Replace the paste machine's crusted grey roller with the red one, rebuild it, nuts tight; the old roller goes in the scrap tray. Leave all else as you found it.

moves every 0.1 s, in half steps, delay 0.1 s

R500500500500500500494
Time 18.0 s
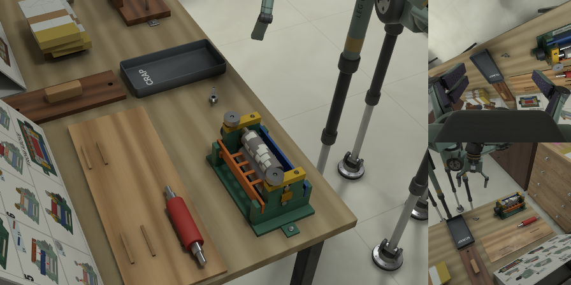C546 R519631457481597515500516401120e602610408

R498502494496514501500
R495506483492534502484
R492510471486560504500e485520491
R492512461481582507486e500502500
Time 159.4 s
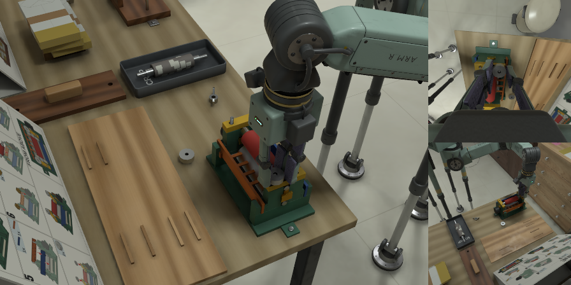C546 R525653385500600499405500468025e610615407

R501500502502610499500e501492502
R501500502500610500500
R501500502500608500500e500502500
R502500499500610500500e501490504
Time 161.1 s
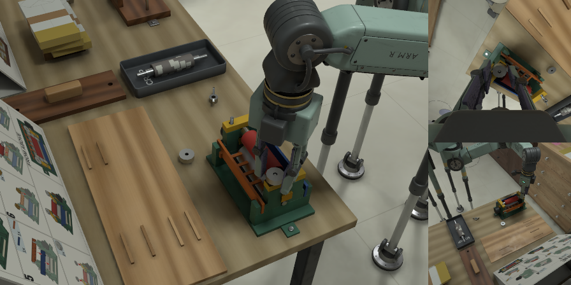C546 R525653385500600500404500528034e610611409

R500500500500392500500
R500500500500392500500
R500498500500394500500e502484508
R500500500500392500500e503494503
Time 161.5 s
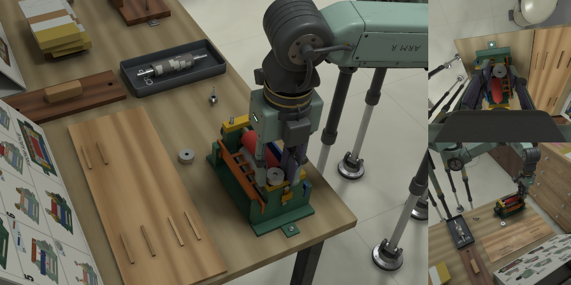C546 R525653385500600500414500449034e611606410

R500500500500392500500
R500500500500392500500e502502499
R500500500500392500500
R500502500500390500500e501504498
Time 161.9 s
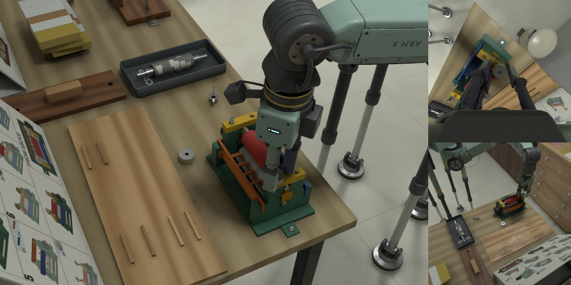C546 R525653385500600500478500403034e611605411

R500500500498394501500e501506498
R500500500500394500500e500500500
R500500500500392500500e499504498
R500500500500392500500
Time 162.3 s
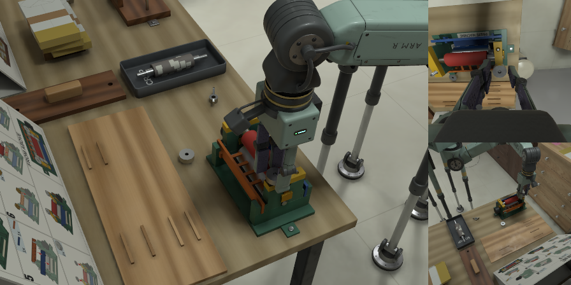C546 R525653385500600500556500417034e611606410

R500500500500394500500e500500500
R500498500500392500500e500502500
R500500500500394500500e498498501
R500500500500394500500e499504498
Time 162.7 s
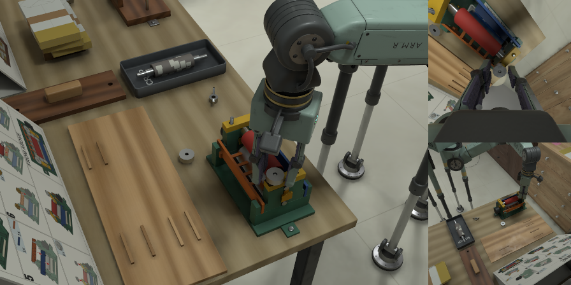C546 R525653385500600500599500483034e611605411

R500500500500390500500
R500502500500392500500e500498500
R500498500500402500477e499506496
R500500500500444500500
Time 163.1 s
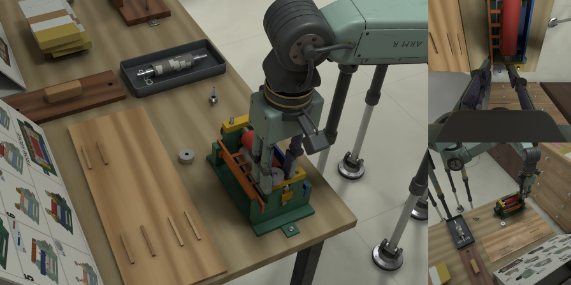C546 R525653385500600500580500560034e611606411

R500500500500500500500
R500500500500552500500
R500500500500590500500
R500500500500606500500
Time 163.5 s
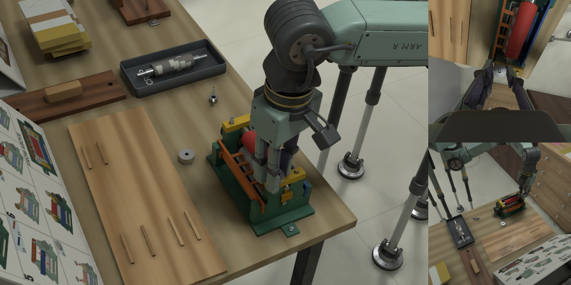C546 R525653385500600500586500551025e611608409

R500500500500610500500
R500500500500610500500
R500500500500608500500
R500500500500606500500
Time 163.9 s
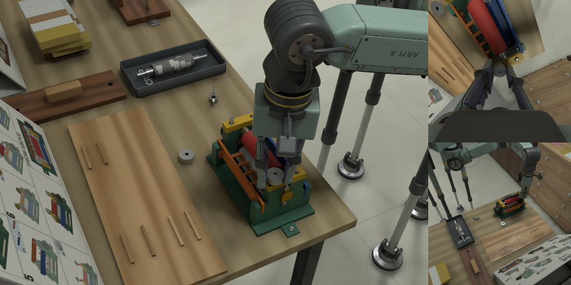C546 R525653385500600500596500472025e610613407

R500500500500610500500e499506498
R500500500500608500500
R500500500500610500500
R500500500500608500500e501496502
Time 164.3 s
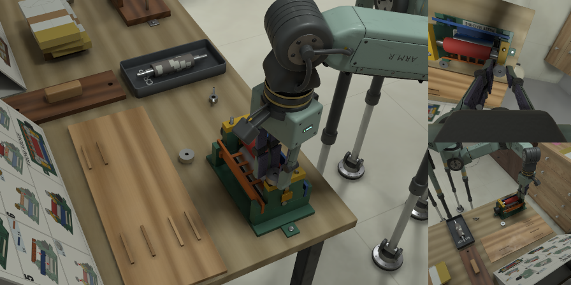C546 R525653385500600500545500411025e610616407

R500500500500606500500e503486505
R500500500500608500500
R500500500500610500500e500500500
R500500500500608500500e503492503
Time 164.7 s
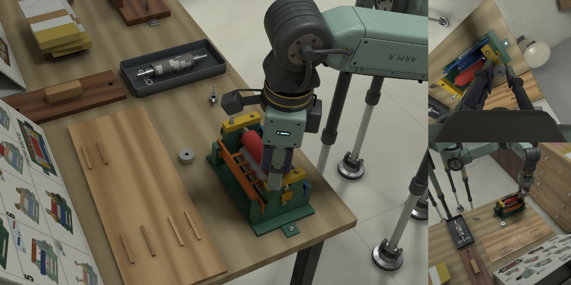C546 R525653385500600500466500406025e610615407

R500500500500606500500
R500500500500610500500e499512496
R500500500500608500500e501494502
R500500500500608500500
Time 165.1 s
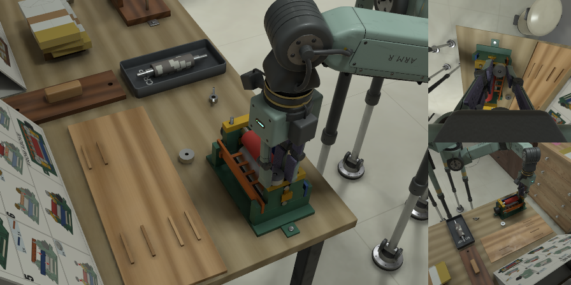C546 R525653385500600500408500461025e610615407

R500500500500608500500
R500500500500610500500e501494502
R500500500500610500500
R502500499500610500500e499506498
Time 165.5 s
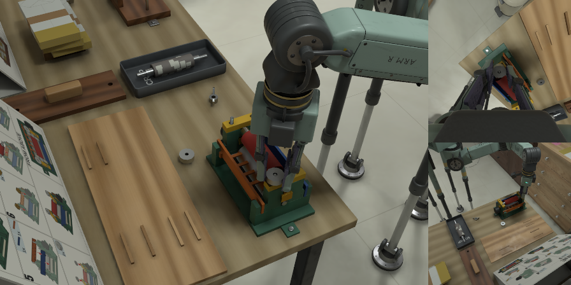C546 R525653385500600500408500538026e610615407

R502500499500606500500
R499500498498566501500
hold
R500500500500504500500
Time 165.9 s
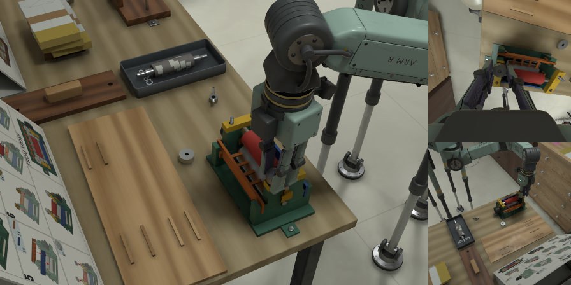C546 R525653385500600500445500584025e609617406

hold
R502500499500500500511
hold
hold
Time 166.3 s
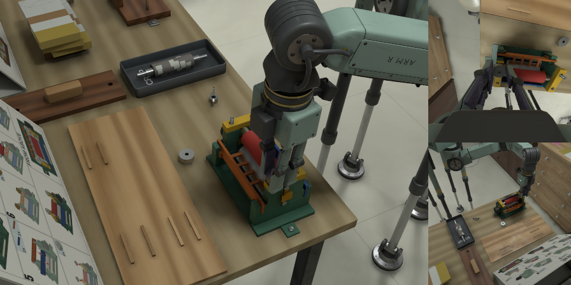C546 R525653385500600500446500584030e610617406

hold
R498498501
R498486501
R498470501
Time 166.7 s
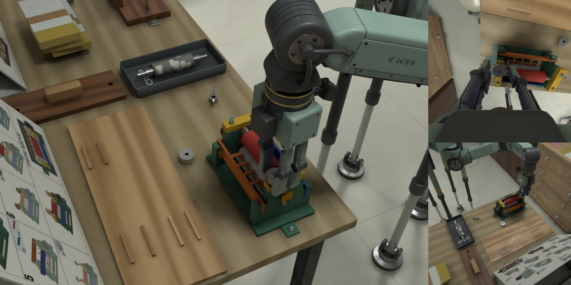C546 R525652385500600500446500584036e609616406

R495454505500488500500
R487448512500472500500
R474470526500446500500
R462496535500420500503
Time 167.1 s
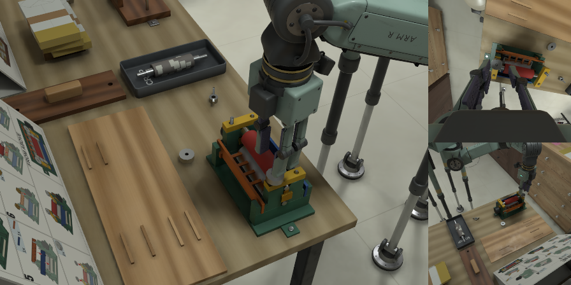C546 R522643388500600500428500569036e606610408

R457510540500410500500
R455512541500406500500
R457510540500406500500
R455512541501404502500
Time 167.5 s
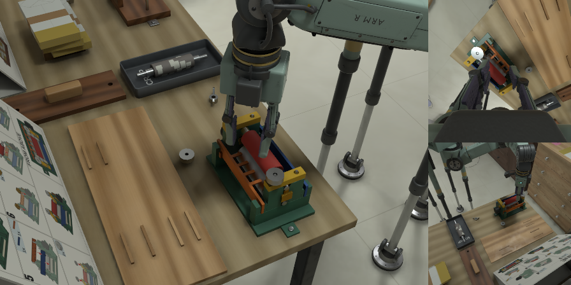C546 R512645397500600500400500506039e599605410

R457512540501406502500
R455512541500406500503e464496503
R455512541500406500500e462498504
R457512540501406502503e461508500
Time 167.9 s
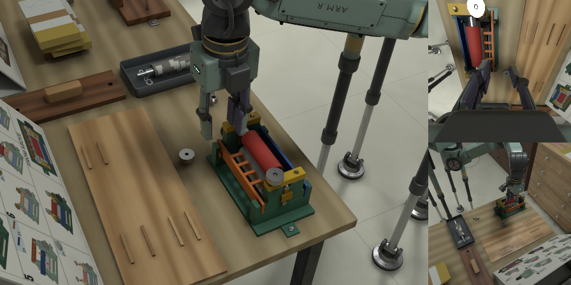C546 R502648406500600500420500440042e591603411

R457510542501406502500e461506502
R455516541501406502500e460504504
R460532535500414500500e464508503
R467552531500426500500e467534492
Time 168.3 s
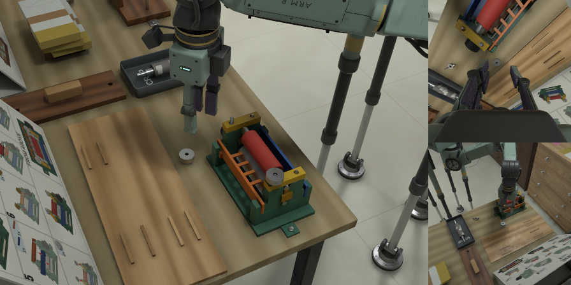C546 R493652415500600500476500403043e582604412

R478570520500454500500e481548484
R491574506501484502500
R500558500
R502536499
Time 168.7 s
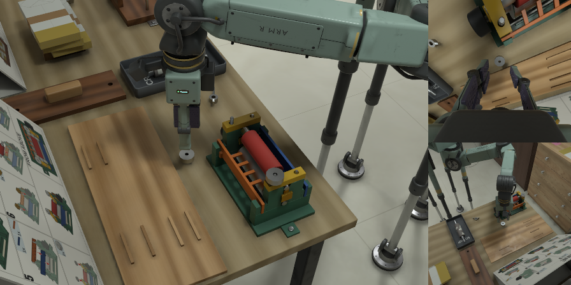C546 R490667418500600500497500400043e580613409

R500516500
hold
hold
hold
R500508500
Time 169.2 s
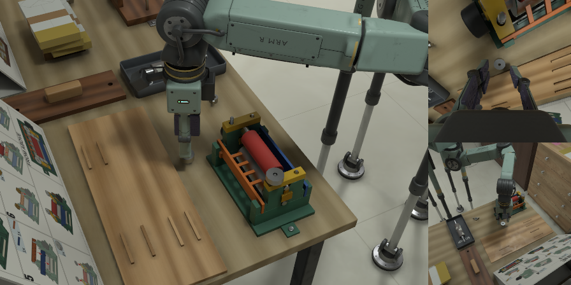C546 R490669418500600500497500400043e580614409

R500518500500500500497
R500528500
R500532500500500500496
R500528500
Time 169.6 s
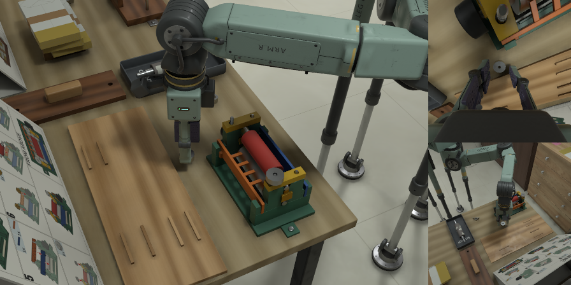C546 R490675418500600500497500400038e580616408

R500520500
R500510500
hold
hold
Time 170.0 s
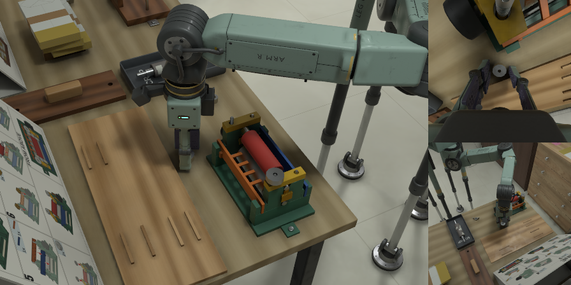C546 R490677418500600500497500400038e580618408

R500500500500500500478
hold
hold
hold
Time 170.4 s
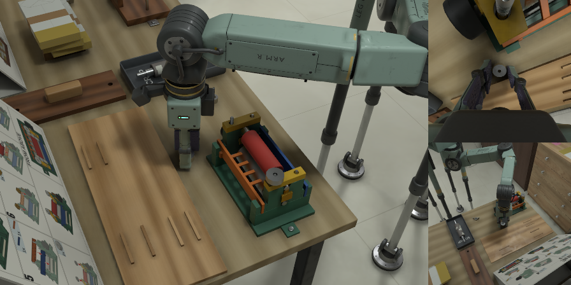C546 R490677418500600500497500400026e580618408

hold
hold
hold
hold
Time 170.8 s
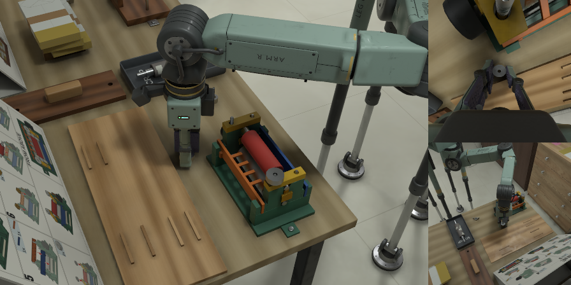C546 R490677418500600500497500400025e580618408

hold
hold
R500486500
R500468500
R502442499
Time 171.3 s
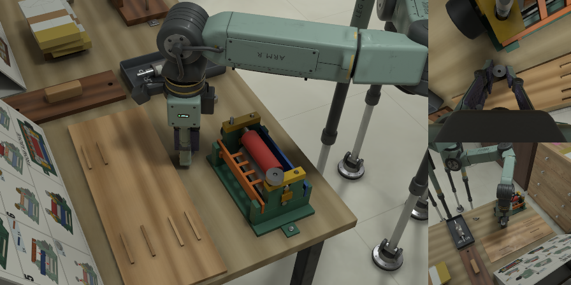C546 R490674418500600500497500400025e580616408

R502422499
R502410499500494500500
R502410501500482500500
R511428501500452500500
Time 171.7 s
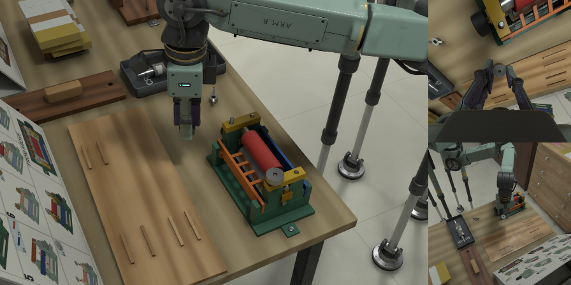C546 R491656418499600500503500400025e580608411

R520444499500422500500e515472509
R524464498502408499500e519488501
R525476500502402499500e521488501
R527484499499400498500e520496499
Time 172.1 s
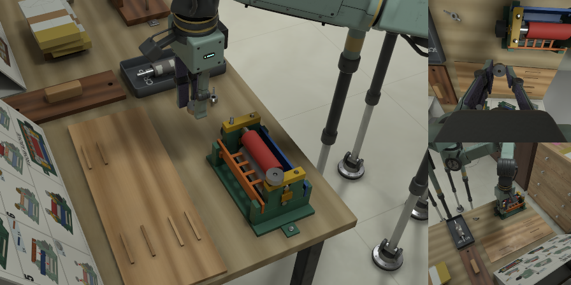C546 R496647417499600500564501423025e585603412

R525488500499402498500e523490502
R524492498500404500500e522498498
R524490498500404500500e524498498
R525492500502402499500e521506494
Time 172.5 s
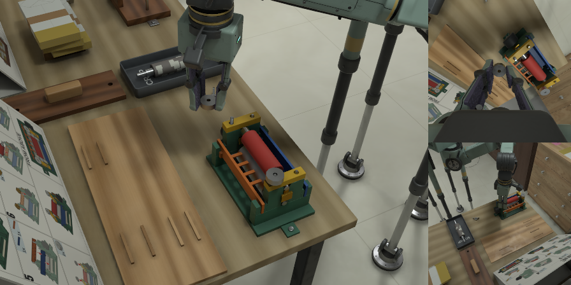C546 R501645417500600500599500486025e590602412

R525492500502402499500e522498498
R525494500500402500500e525498500
R525494500500404500500e523498500
R524504498500408500500e526490504
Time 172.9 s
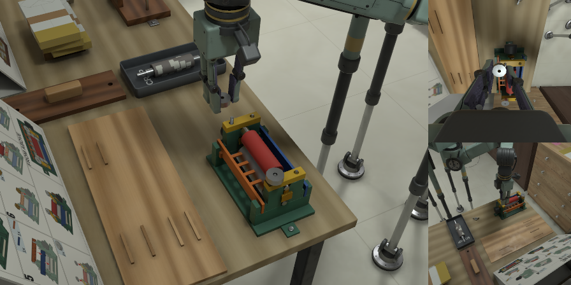C546 R507643417499600500582501557025e595602412

R520516499502418499500
R512524499502450499500
R504528501
R500518500
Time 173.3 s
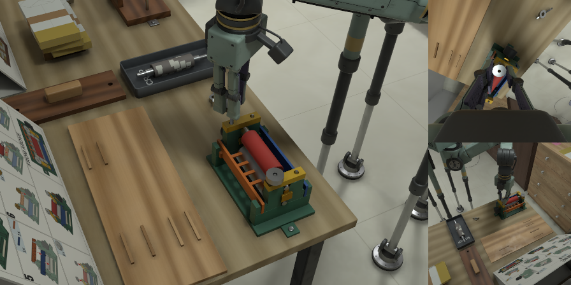C546 R510648417500600500554500584025e599600412

R500506500500500500500
hold
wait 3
R500502500
R500506500
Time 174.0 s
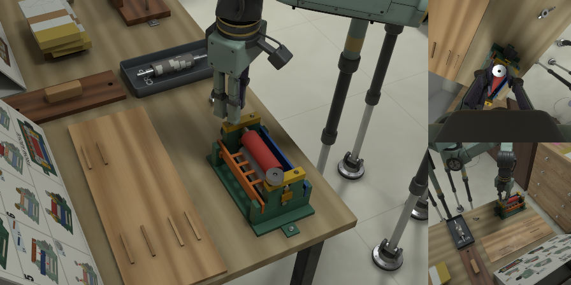C546 R510649417500600500554500584025e599601412

R500508500
R500510500
R500510500
R500510500
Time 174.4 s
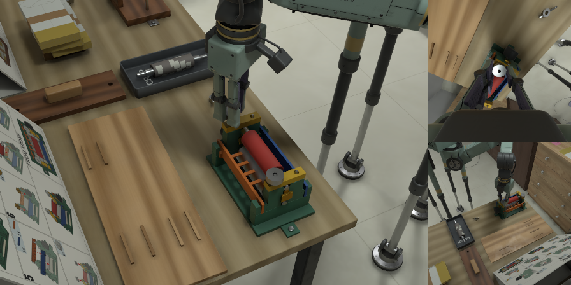C546 R510651417500600500554500584025e599601412

R500510500
R500508500
hold
hold
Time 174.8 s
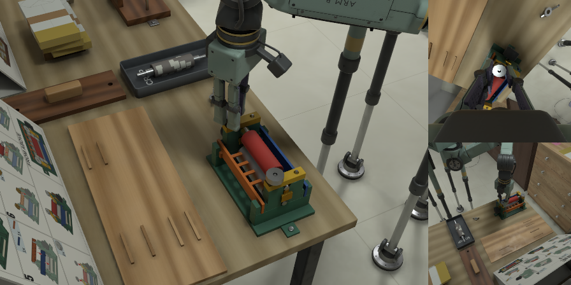C546 R510652417500600500554500584025e600602411

R500502500500546500500
R500502500500592500500
R498502501500608500500e491542482
R498502501500612500500
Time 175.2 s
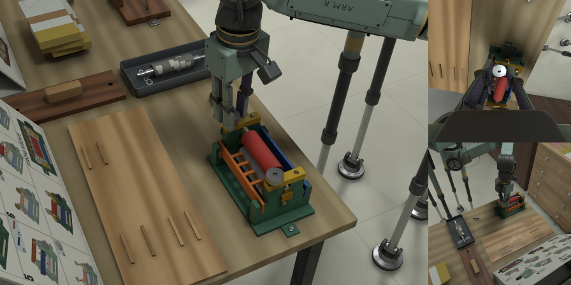C546 R510652417500600500590500543025e598608409

R500502500501610502500
R501502502501614502500
R501502502500612500500e495516495
R501502502500612500500e499506498
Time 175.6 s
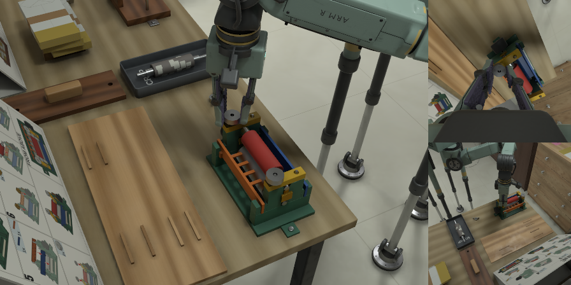C546 R510652416500600500592500462025e597613407

R501502502500610500500e499508498
R501502502500610500500e502500499
R501502502500610500500
R502502501500610500500e502496501
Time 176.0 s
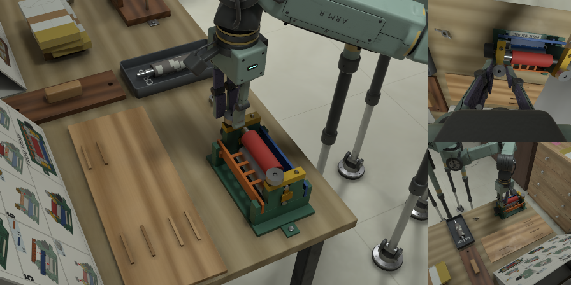C546 R510652416500600500534500406025e596614406

R502502501502610499500
R502502501500610500500e502496501
R502502501500614500500e502494501
R502502501499610498500e498504499
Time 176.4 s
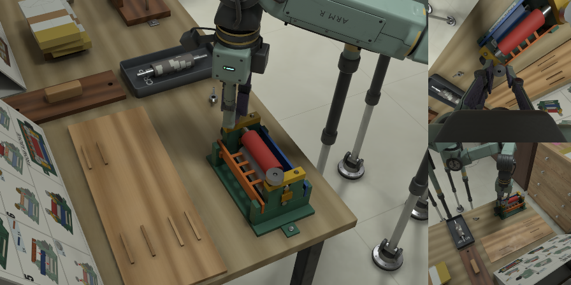C546 R509652417499600500453500412025e597613407

R502502501499610498500e502496501
R502502501500612500500
R502502499500610500500e499506498
R502502499500614500500e502500499
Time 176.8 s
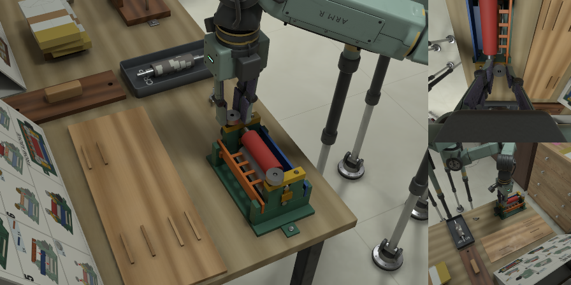C546 R509652417500600500403500476025e597614407

R502502499500610500500e502502499
R502502499500608500500e502496501
R502502499500610500500
R501502498498612501500e502496501
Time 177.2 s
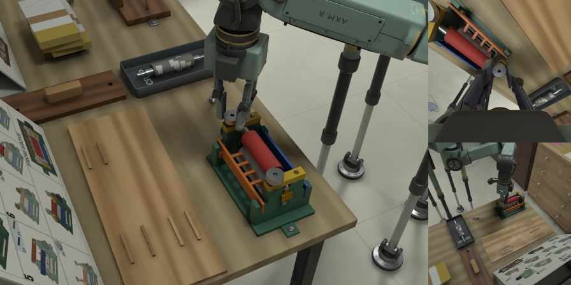C546 R510652417500600501417500556025e596615406

R501502498500610500500e502496501
R501502498500602500500
R499502498500562500500
R499502498500522500500
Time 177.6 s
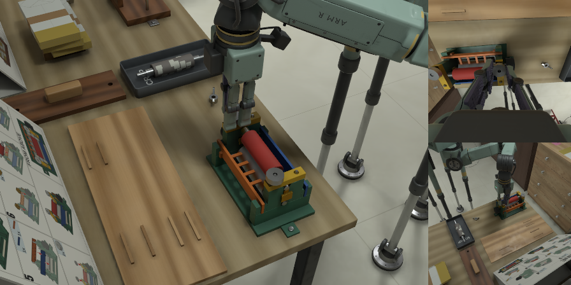C546 R510652417500600501471500596025e596616406

hold
hold
R500500500500500500500
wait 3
R499502498500492500510
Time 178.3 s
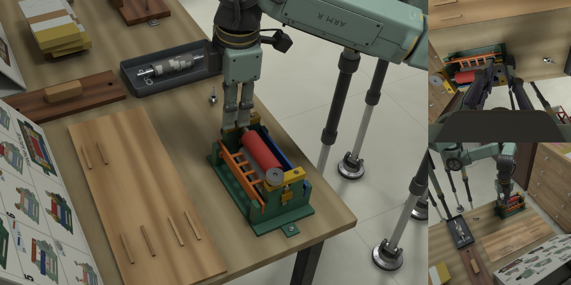C546 R510652417500600500473500596025e596616406

R499502498498478501500
R499502498498444501500
R500500500500410500500
R500498500500394500500
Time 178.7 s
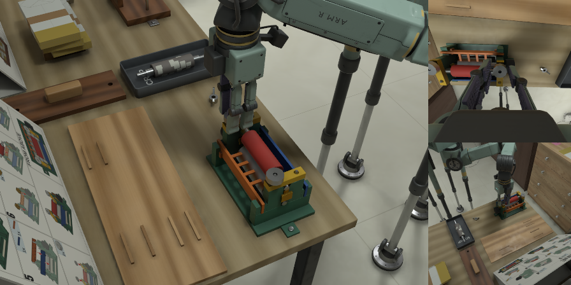C546 R510653417500600500437500578035e597613407

R500498500500394500500
R500500500501392502500
R500500500501392502500
R500500500500392500500e502488506
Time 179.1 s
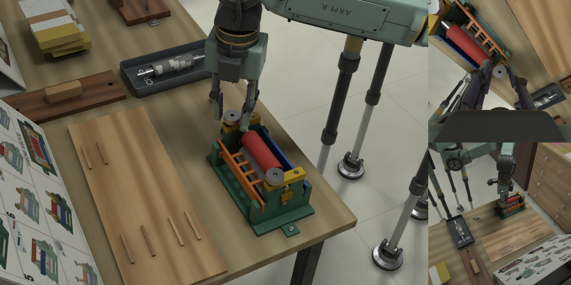C546 R510653417500600500400500508035e599606410

R500500500500392500500
R500500500500394500500e500500500
R500498500500392500500
R498500501500392500500e499508496
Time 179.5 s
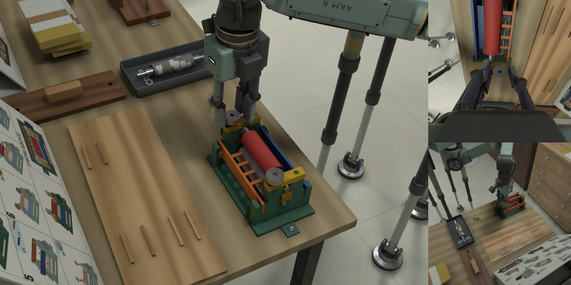C546 R510653417500600500426500433035e599604410

R500500500500392500500
R500502500500394500500e501508496
R502500499500392500500
R500500500500392500500e502500499
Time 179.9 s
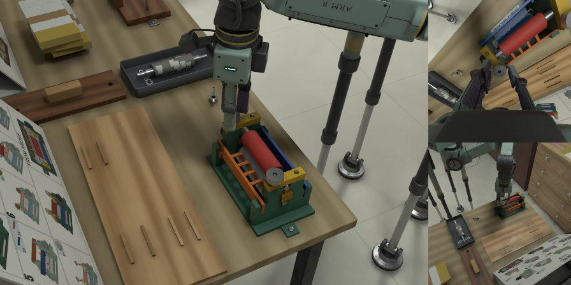C546 R510653417500600500498500400035e599605410

R500498500498390501500e500500500
R500500500500394500500e499506498
R500500500500394500500e500500500
R500500500500392500500e499504498
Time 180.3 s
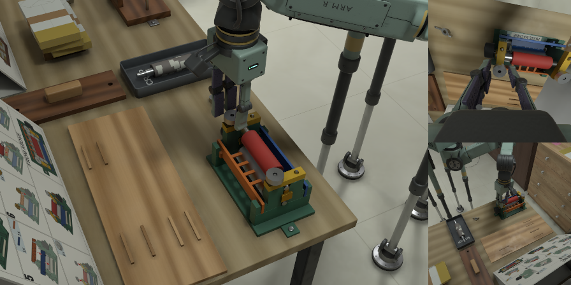C546 R510653417500600500572500430035e599605410

R500500500500392500500e500500500
R500500500500392500500e501492504
R500500500500392500500e501498502
R500500500500394500500e500500500
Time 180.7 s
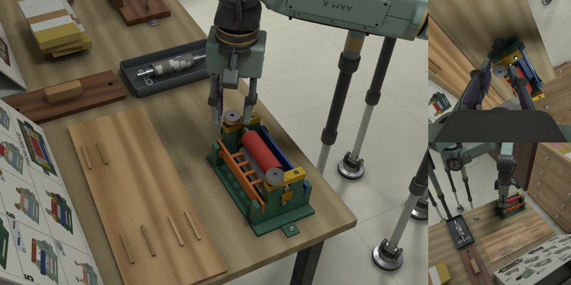C546 R510652417500600500600500504035e599605410

R500500500500392500500e499504498
R500500500500394500500
R500500500500400500485e505478511
R500500500500446500500
